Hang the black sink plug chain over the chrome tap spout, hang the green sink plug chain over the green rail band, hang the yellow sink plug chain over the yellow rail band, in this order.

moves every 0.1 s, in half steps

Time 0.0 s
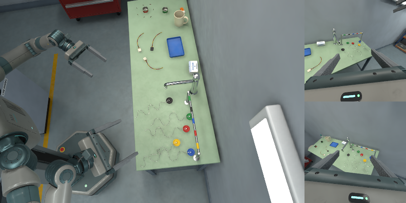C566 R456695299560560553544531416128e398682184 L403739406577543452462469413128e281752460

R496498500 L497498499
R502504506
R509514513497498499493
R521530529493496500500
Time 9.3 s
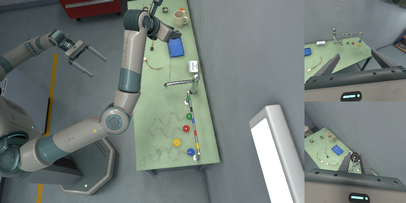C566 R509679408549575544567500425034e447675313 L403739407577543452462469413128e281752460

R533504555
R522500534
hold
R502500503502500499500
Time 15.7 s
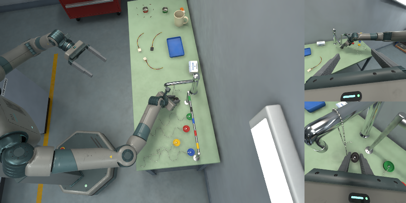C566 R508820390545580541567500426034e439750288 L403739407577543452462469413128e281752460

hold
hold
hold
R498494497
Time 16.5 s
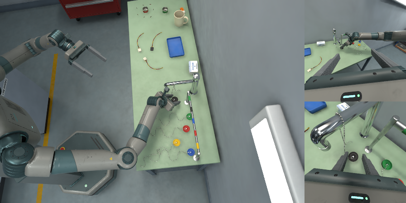C566 R506817388545580541567500425056e440749284 L403739407577543452462469413128e281752460

R495440444500520500500
R520454432500532500507
R544468428500540500500
R553476427500542500503
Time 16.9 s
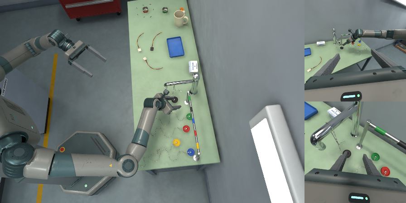C566 R509808377551579533554500416063e442747276 L403738406577543452462469413128e281752460

R554478429500544500500
R554478429499544498503
R549480435499540498500
R542482444499534498500
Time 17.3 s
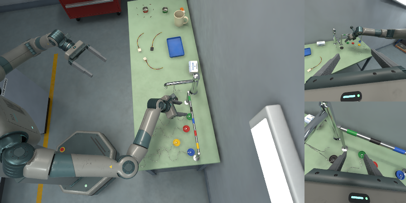C566 R519805365558579518530500404069e443745276 L403739407577543452462469413128e281752460

R531486459499526498500
R521490470500520500500
R510494482
hold
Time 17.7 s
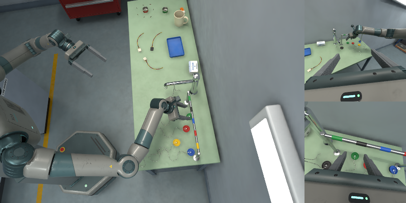C566 R523803359560579510517500401069e443745276 L403739407577543452462469413128e281752460

hold
hold
R503510501
R508526502
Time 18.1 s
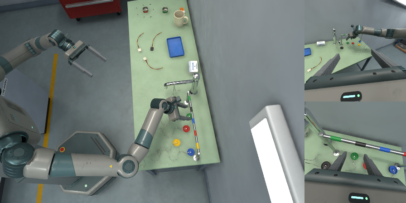C566 R524804359560579510516500401069e443745277 L403739406577543452462469413128e281752460

R516548502
R519560500
R519562500
R516556502
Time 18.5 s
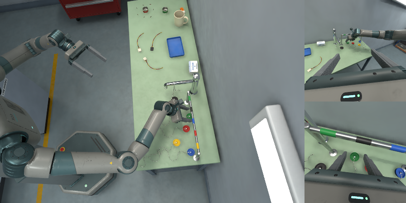C566 R528815359560580510516500401069e441748281 L403739407577543452462469413128e281752460

R513542501
R508532502501500497500
R506518501
hold
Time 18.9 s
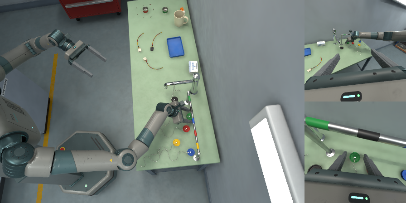C566 R530821360561579510516500401069e440750284 L403739407577543452462469413128e281752460

hold
hold
R497496499500500500463
hold
hold
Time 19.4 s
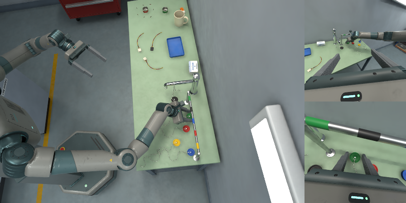C566 R530821360561579510516500401044e440750285 L403739407577543452462469413128e281752460

R497498499
R497496499
R492484498
R483468496
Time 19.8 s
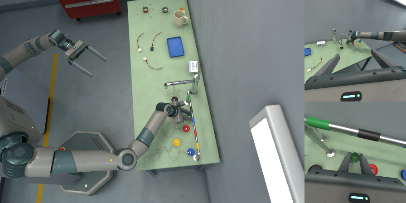C566 R529820360561579510516500401034e440750284 L403739407577543452462469413128e281752460

R472442494
R460420490
R450400492
R444388491e519462456
